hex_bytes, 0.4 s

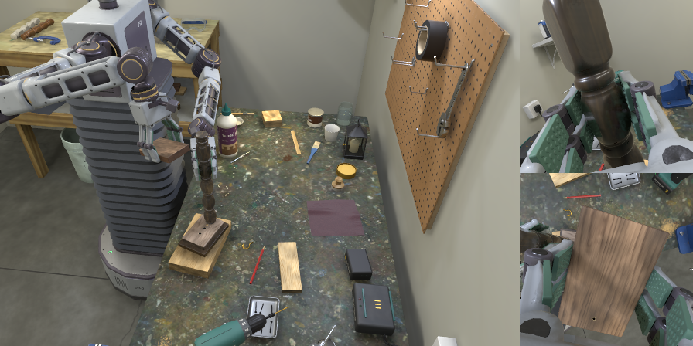R -250 639 885, 19 97 -14, -61 1 -79, 75. L -161 791 981, 16 0 -99, -99 1 -16, 38. Camera 1914, 1 63 78, 100 -1 0

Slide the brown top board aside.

87D77E62181A84D7BA76671A89A861800800800D1F
